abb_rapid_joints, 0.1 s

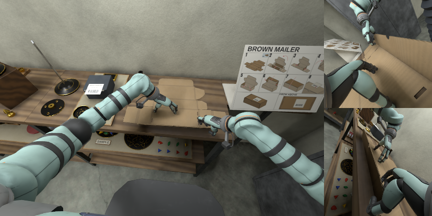R joints 20 46 -35 115 62 -62 19, 414 -150 18, 7 8 -99, 69 72 11, 25, tips 13 14 90, 13 66 91, 5 37 62. L joints 46 21 -37 72 97 -83 -32, 494 37 13, 1 -3 -100, -2 100 -3, 81, tips 13 11 103, 18 -90 104, 3 -90 105. Torso joints 308. Base. Head 6 50. Camera 97 7 579, 59 7 -80, 10 -99 -1
T_ROB_R: MoveAbsJ [19.6,46.2,-35.1,114.8,62.4,-62.1,18.7], vmax, fine, tool0;
T_ROB_R: g_MoveTo 25.0;
T_ROB_R: Set_thumb [13.2,13.5,90.0];
T_ROB_R: Set_index [13.4,65.6,91.2];
T_ROB_R: Set_middle [5.1,36.6,62.2];
T_ROB_L: MoveAbsJ [46.0,21.4,-36.8,71.7,96.6,-83.3,-32.0], vmax, fine, tool0;
T_ROB_L: g_MoveTo 80.6;
T_ROB_L: Set_thumb [12.8,10.6,103.0];
T_ROB_L: Set_index [17.6,-89.6,104.0];
T_ROB_L: Set_middle [3.2,-89.9,105.1];
Set_torso [308.3];
Set_base [0.0,0.0,0.0];
Set_head [6.0,50.0];

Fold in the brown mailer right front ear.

T_ROB_R: MoveAbsJ [25.4,47.4,-37.0,109.6,71.8,-60.3,9.3], vmax, fine, tool0;
T_ROB_R: Set_thumb [13.4,13.9,89.6];
T_ROB_R: Set_index [13.3,65.3,91.4];
T_ROB_R: Set_middle [5.0,36.3,62.3];
T_ROB_L: MoveAbsJ [46.4,20.7,-37.7,69.5,95.8,-83.7,-32.6], vmax, fine, tool0;
T_ROB_L: g_MoveTo 72.4;
T_ROB_L: Set_thumb [12.1,1.5,105.2];
T_ROB_L: Set_index [17.6,-90.3,103.8];
T_ROB_L: Set_middle [5.2,-72.2,108.0];
Set_base [0.0,0.1,0.0];
